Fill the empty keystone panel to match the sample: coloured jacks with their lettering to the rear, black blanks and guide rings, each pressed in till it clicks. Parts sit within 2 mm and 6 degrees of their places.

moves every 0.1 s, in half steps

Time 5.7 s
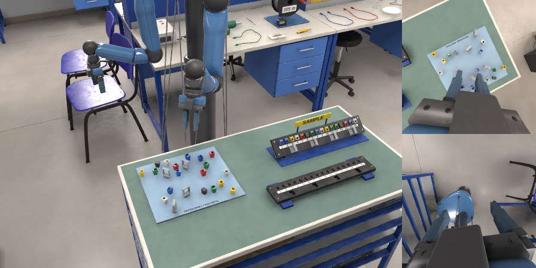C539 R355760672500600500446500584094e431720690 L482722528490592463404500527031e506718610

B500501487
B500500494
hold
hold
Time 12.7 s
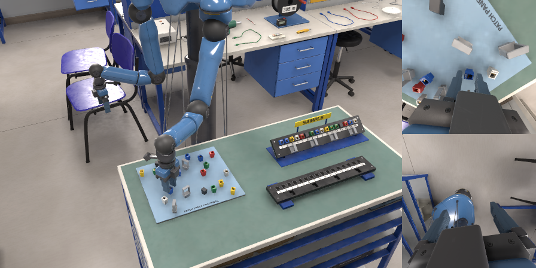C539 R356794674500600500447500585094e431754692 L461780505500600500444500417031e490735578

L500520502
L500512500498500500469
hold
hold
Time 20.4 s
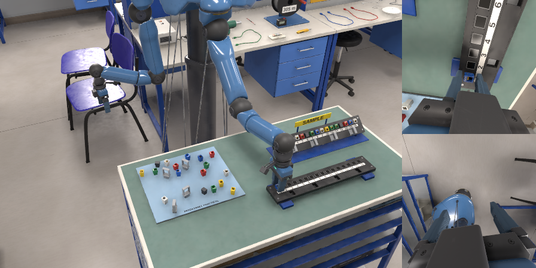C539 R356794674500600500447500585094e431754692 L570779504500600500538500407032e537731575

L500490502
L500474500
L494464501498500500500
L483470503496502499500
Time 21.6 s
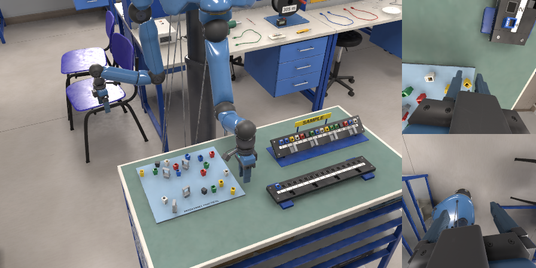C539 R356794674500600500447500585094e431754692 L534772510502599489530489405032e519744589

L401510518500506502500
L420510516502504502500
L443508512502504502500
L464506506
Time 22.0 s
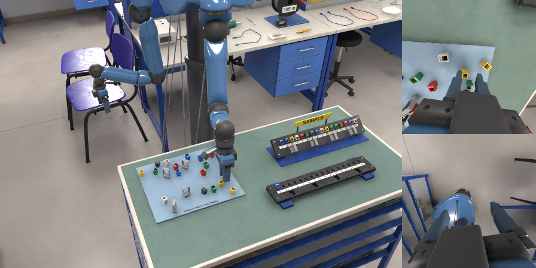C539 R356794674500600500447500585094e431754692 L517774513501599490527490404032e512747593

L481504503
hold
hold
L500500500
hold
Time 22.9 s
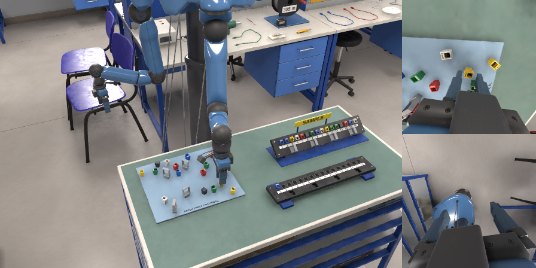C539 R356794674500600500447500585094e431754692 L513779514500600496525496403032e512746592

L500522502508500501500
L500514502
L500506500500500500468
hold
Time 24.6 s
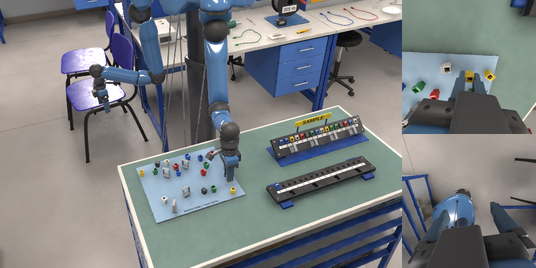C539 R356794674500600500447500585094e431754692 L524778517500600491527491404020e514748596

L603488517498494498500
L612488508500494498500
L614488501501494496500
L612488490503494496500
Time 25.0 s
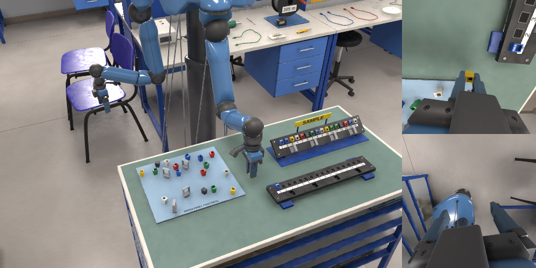C539 R356794674500600500447500585094e431754691 L548775519502600491531491405020e522747595

L611490482504494499500
L610492475504494501500
L609494473506494501500
L597494471508494501500
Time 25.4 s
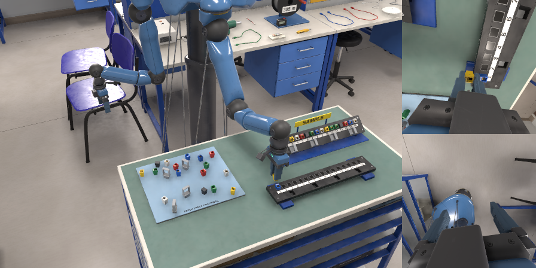C539 R356794674500600500447500585094e431754691 L569774514501600495535495406020e534739585

L578496474506496501500
L555498480504496501500
L533498488504498501500
L518498493
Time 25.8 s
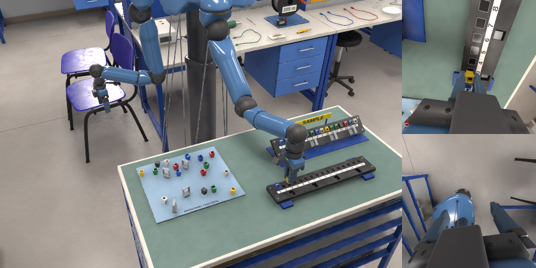C539 R356794674500600500447500585094e431754691 L583774509500600500537500407020e542730577

L507498497500500500500
hold
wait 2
L498502500
L498508500
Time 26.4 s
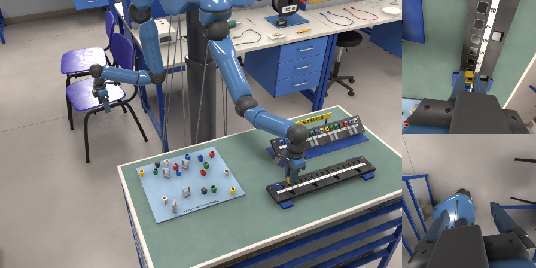C539 R356794674500600500447500585094e431754692 L583774509500600500537500407020e543730577

L500512500
L500510500
L500510500
L500510500
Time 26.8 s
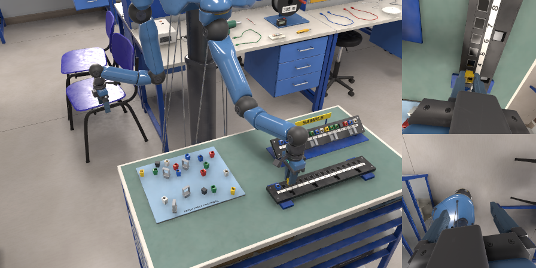C539 R356794674500600500447500585094e431754691 L583776509500600500537500407020e543730577

L500510500
L500512500
L500512500
L500512500
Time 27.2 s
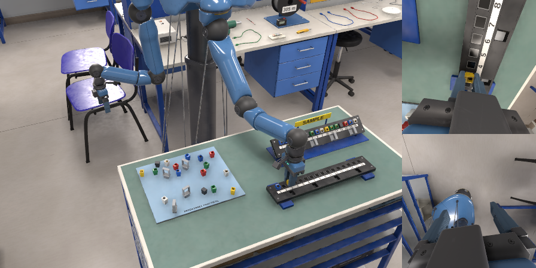C539 R356794674500600500447500585094e431754692 L583779509500600500537500407020e542730577

L500510500
L500512500
L500516500
L500522500
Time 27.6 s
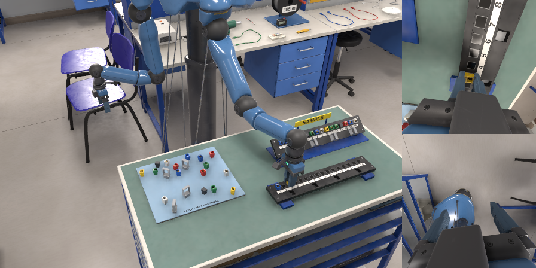C539 R355794674500600500447500585094e431754691 L583779509500600499537499407020e542730577

L500526500
L503502496
L500502498
hold
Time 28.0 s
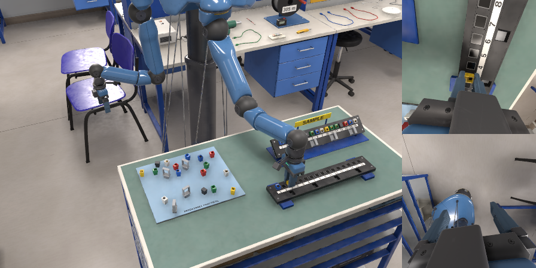C539 R356794674500600500447500585094e431754692 L583779509500600500537500407020e543730577

hold
hold
hold
L500498500
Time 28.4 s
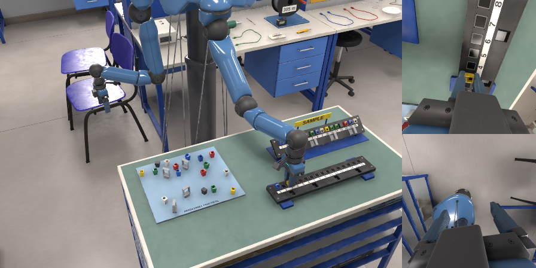C539 R356794674500600500447500585094e431754691 L583779509500600500537500407020e543730577

L500496500500500500500
L500494500
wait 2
L500498502
hold
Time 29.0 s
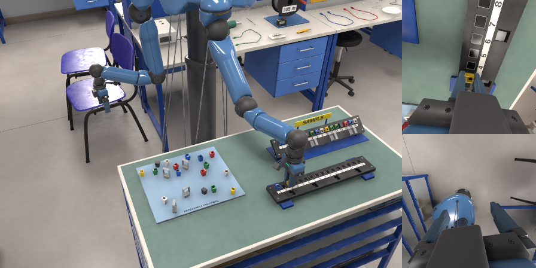C539 R356793674500600500447500585094e431754691 L583779509500600500537500407020e542730577

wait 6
L500498500500500500512
hold
hold
hold
hold
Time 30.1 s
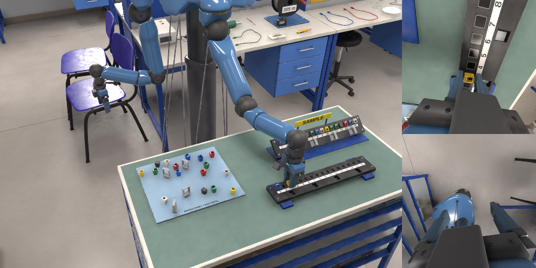C539 R356794674500600500447500585094e431754692 L583779509500600500537500407032e543730577

L500500502
L500496502
L500480500
L498466500
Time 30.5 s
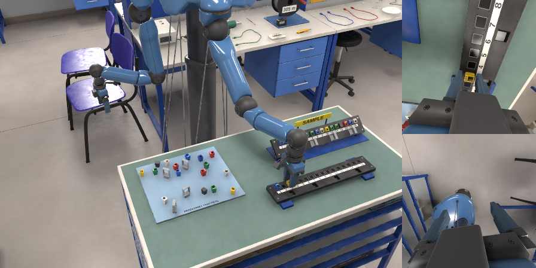C539 R356794674500600500447500585094e431754692 L583778509500600500537501407032e543730577

L486468497498508500500
L470476497498518498500
L443482491498534498500
L419486487496550497500
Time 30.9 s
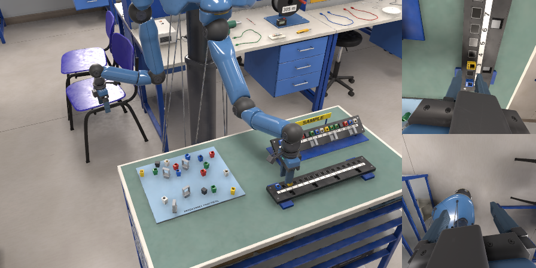C539 R356794674500600500447500585094e431754691 L578772508501600499528499404032e539732577

L399490486496562497500
L387492483496568497500
L383494483496572497500
L383496485496572497500
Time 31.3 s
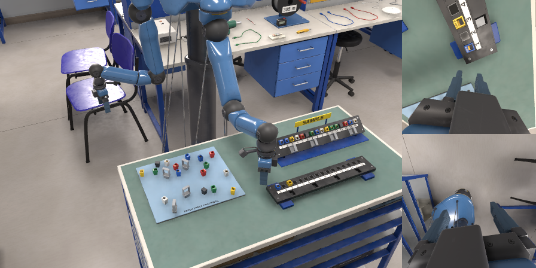C539 R356794674500600500447500585094e431754692 L556770505502600495480496402032e528737579

L383498485496572497500
L383498483498572498500
L383498485498570498500
L383496485498570498500
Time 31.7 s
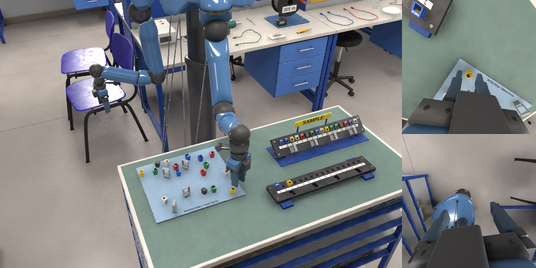C539 R356794674500600500447500585094e431754692 L527769501501600492427495432032e517739580

L383496485501572496500
L381496484503572496500
L383496485504570499500
L385498485504570499500
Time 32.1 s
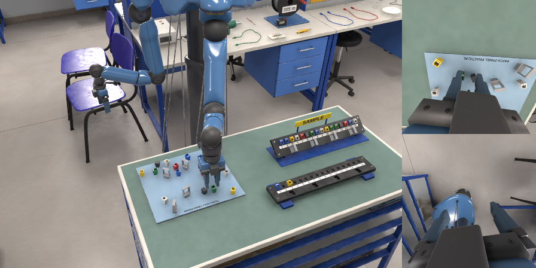C539 R356794674500600500447500585094e431754692 L504769498500600493404498474032e507737576

L383498485505572497500
L382500487505572497500
L382504487504572499500
L388508488504568499500
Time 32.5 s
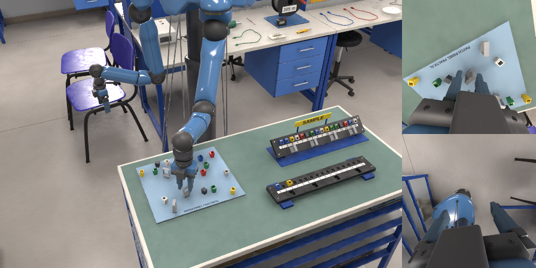C539 R356794674500600500447500585094e431754691 L475769494500600498406500534032e495730570

L406510489504558499500
L428516491502544500500
L452524493500530502500
L472528497500518502500
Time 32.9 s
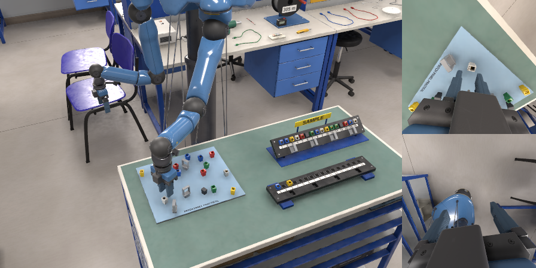C539 R355794674500600500447500585094e431754692 L458773492500600500424500565032e486724566

L488516498
hold
hold
hold
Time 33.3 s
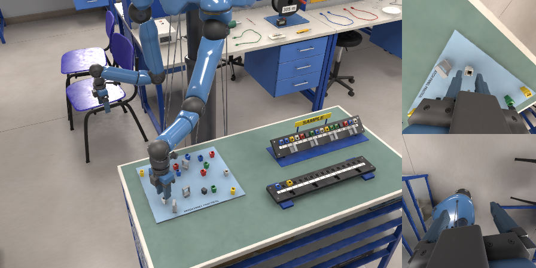C539 R356794674500600500447500585094e431754691 L456775492500600500426500567032e486723566

L502514500
L502528500
L502532500500500498500
L500526500
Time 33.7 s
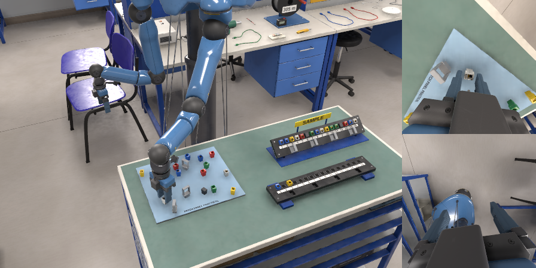C539 R356794674500600500447500585094e431754692 L457781492500600500426500567032e486723566

L500516500
L500510500498500500468
hold
hold
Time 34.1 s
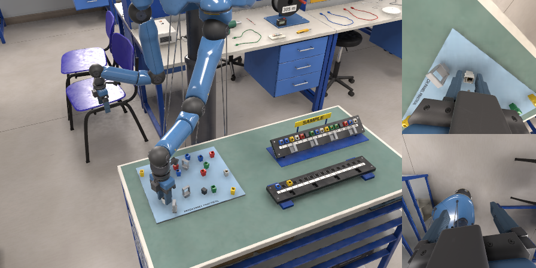C539 R356794674500600500447500585094e431754691 L457783492501600500426501567032e486723567

hold
hold
hold
hold
L500496500
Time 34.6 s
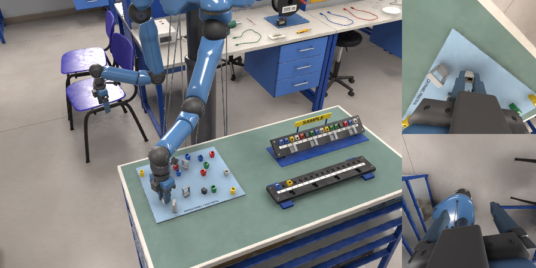C539 R356794674500600500447500585094e431754691 L457783492501600500426501567020e486724567

L500492500
L500478500
L504464501500498500500
L514454503500492502500
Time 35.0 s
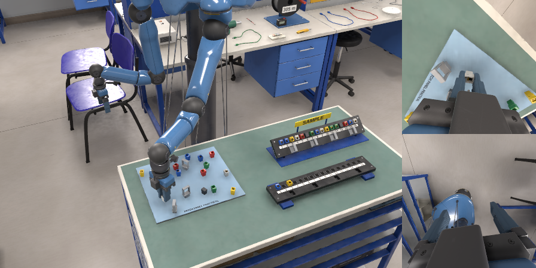C539 R356794674500600500447500585094e431754691 L457779492501600499426501567020e486724567

L530450503498482502500
L556452506495466503500
L583460511493452503500
L605472513491440504500
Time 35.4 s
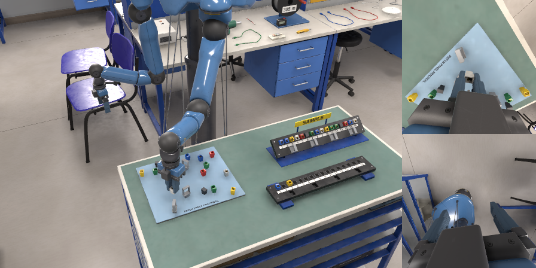C539 R355794674500600500447500585094e431754691 L466769493499600496414501551020e492729570

L619480514491432504500
L625488517493428505500
L625494517495428505500
L623500516495428505500
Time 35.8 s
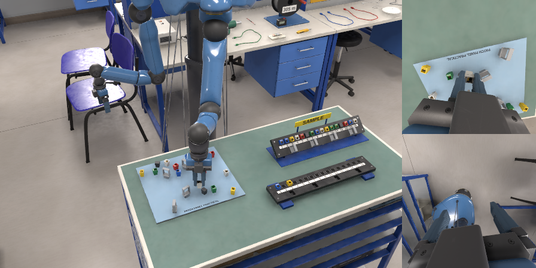C539 R356794674500600500447500585094e431754691 L495765497499599489400498496020e504737577

L623502516497428506500
L625504519499430506500
L625506519501430504500
L625506519501428504500
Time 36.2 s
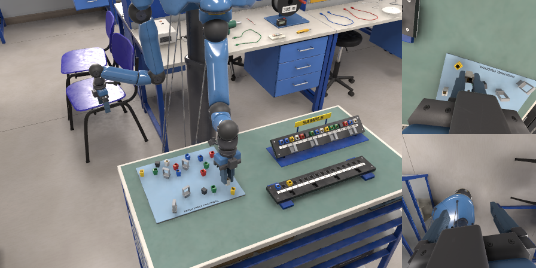C539 R356794674500600500447500585094e431754691 L519766500500599487413494450020e515740581

L623506518499428504500
L623504518499430504500
L625504519501430504500
L625502519503428507500
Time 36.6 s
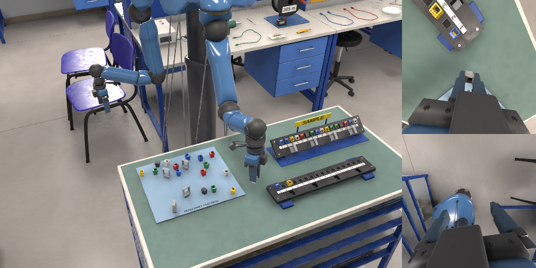C539 R356794674500600500447500585094e431754691 L550767505503599489458491410020e526739582

L622502520505428507500
L622504520505430505500
L618504520507432505500
L601504516507440505500
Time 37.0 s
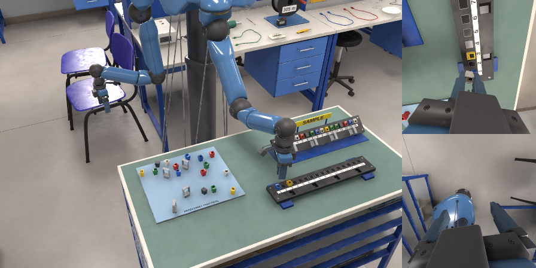C539 R356794674500600500447500585094e431754691 L576768509502600495511495401020e539733579

L579506514506454503500
L551510509506470503500
L530514505504482503500
L512520502502492500500
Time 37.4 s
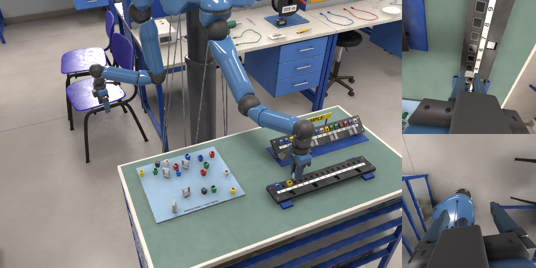C539 R356794674500600500447500585094e431754691 L589771511500600500537500407020e546728577

L504522501
L500516500
L500506502500500500500
hold
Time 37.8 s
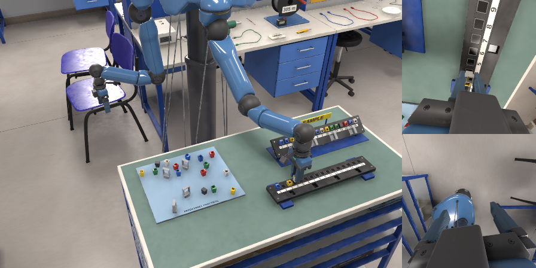C539 R356794674500600500447500585094e431754692 L589774512500600500538500407020e546728577

L500498500
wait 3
L498498500
hold
L500498500
hold
hold
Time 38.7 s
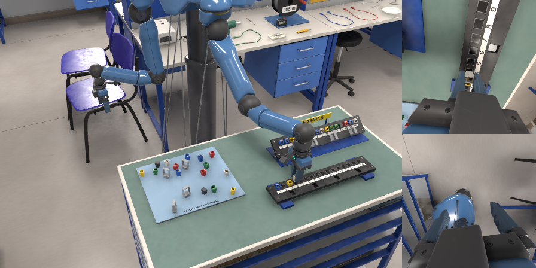C539 R356794674500600500447500585094e431754691 L589774511500600500538500407020e546728577

L500502500
L500508500
L500510500
L500510500
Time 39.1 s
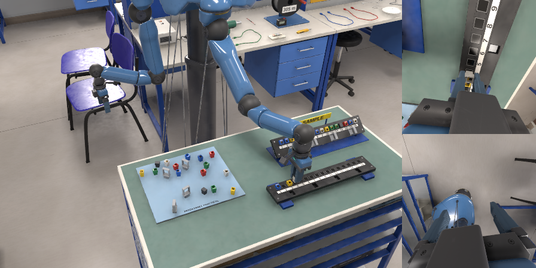C539 R356794674500600500447500585094e431754691 L589775511500600500538500407020e546729577

L498510502
L498512502
L500512500
L500512500
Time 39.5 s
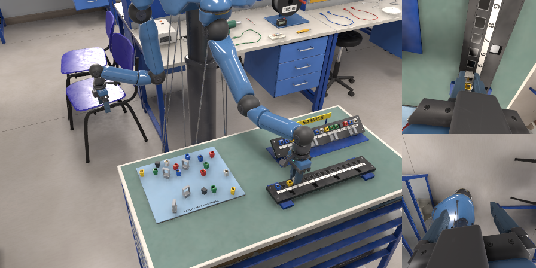C539 R356794674500600500447500585094e431754691 L589778511500600500538500407020e546729577

L500510500
L500510500
L500510500
L500512500
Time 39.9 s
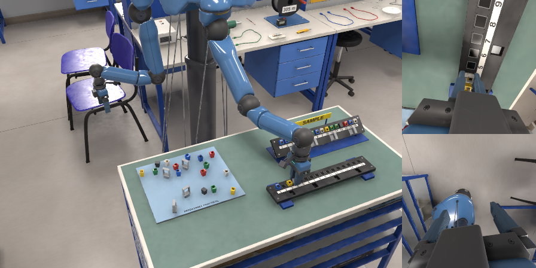C539 R356794674500600500447500585094e431754691 L589779511500600500538500407020e546729578

L500516500
L500520500
L500526500
L500530500
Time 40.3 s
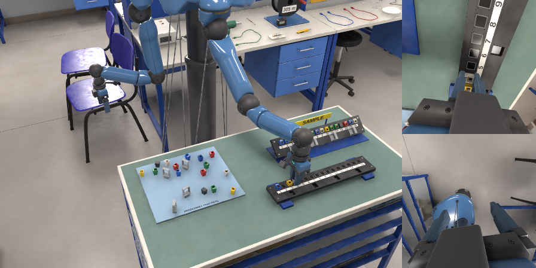C539 R355794674500600500447500585094e431754692 L589780511500600500538500407020e546729577

L500502498
hold
hold
hold
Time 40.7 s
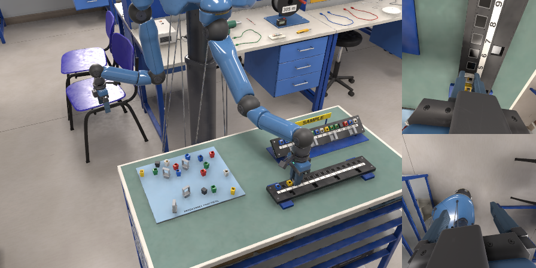C539 R356794674500600500447500585094e431754691 L589780511500600500538500407020e545729578

hold
hold
L500498500
L500496500
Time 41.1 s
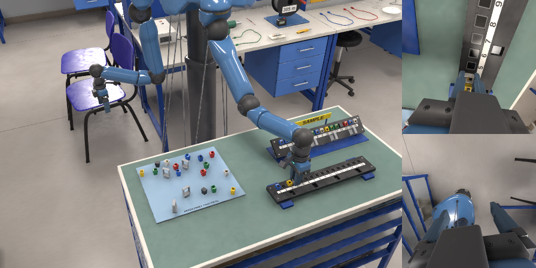C539 R356794674500600500447500585094e431754692 L589780511500600500538500407020e545729578

L500494500
hold
hold
L500498502
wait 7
L500498500500500500512
hold
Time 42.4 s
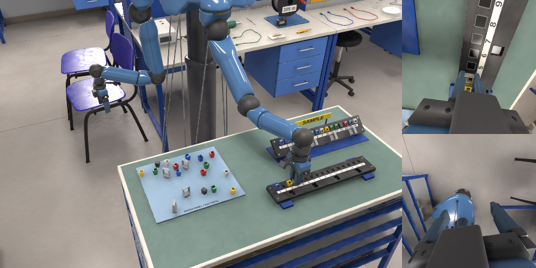C539 R356794674500600500447500585094e431754691 L589780511500600500538500407020e545729578

hold
hold
L500500502
hold
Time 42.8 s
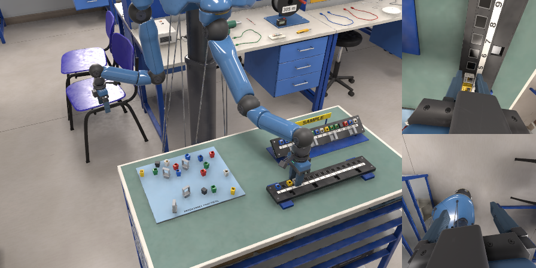C539 R356794674500600500447500585094e431754692 L589780512500600500538500407032e545729578

L500496500
L500478500
L496464499500498500500
L486466497500496500500
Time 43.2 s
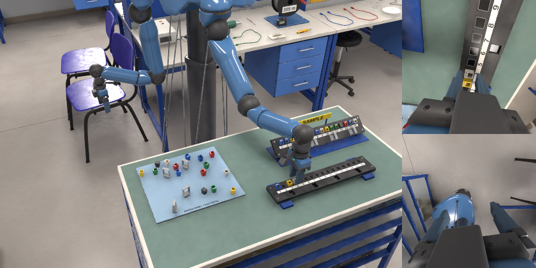C539 R356794674500600500447500585094e431754691 L589774511500600500539500408032e545729578

L468474496498496500500
L440484495496492499500
L412492492496488499500
L392496490496484499500
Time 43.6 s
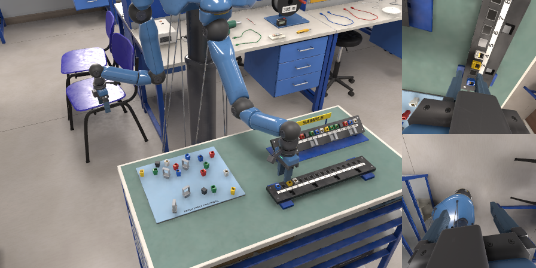C539 R356794674500600500447500585094e431754692 L574771510501600497545497411032e539734579

L380498488496482499500
L376502489496482499500
L376506489496482501500
L376508489497482504500
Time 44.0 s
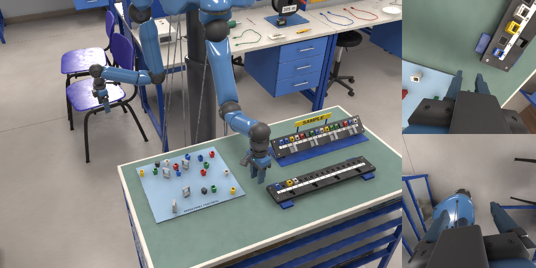C539 R356794674500600500447500585094e431754692 L550772508502600494556494417032e526740583

L376508489499482504500
L376508491499482504500
L374508491499482504500
L374508491501482504500
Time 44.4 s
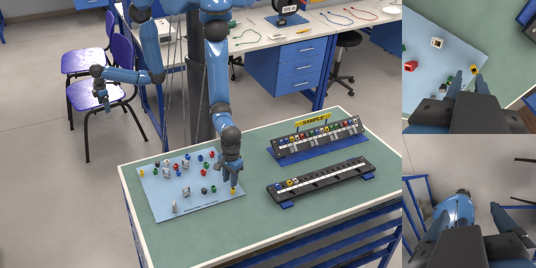C539 R356794674500600500447500585094e431754691 L519774505501600494568495427032e515742584

L380508490504482503500
L400506492504486503500
L424506494504490503500
L450504497506492501500
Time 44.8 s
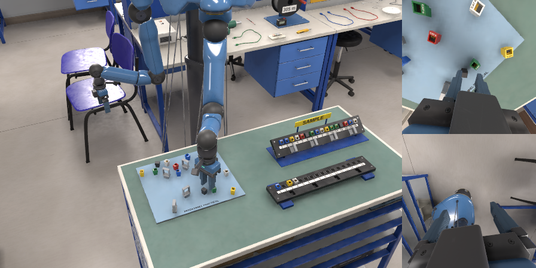C539 R355794674500600500447500585094e431754692 L498776504500600497575498434032e506741582

L472502499506494501500
L487500502504498501500
hold
hold
L500502500
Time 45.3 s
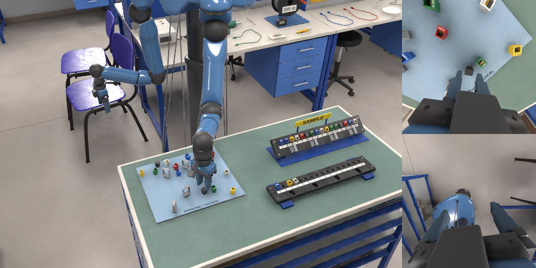C539 R356794674500600500447500585094e431754691 L496776504500600500576500435032e505739580

L502514500
L502524500500502500500
L502526500
L500524500
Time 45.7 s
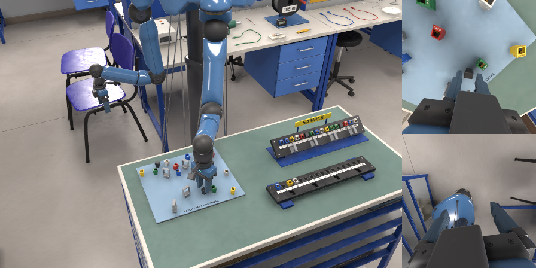C539 R356794674500600500447500585094e431754692 L496780504500600500576500435032e505740581

L500518500
L500510500500500500468
L500504500
hold
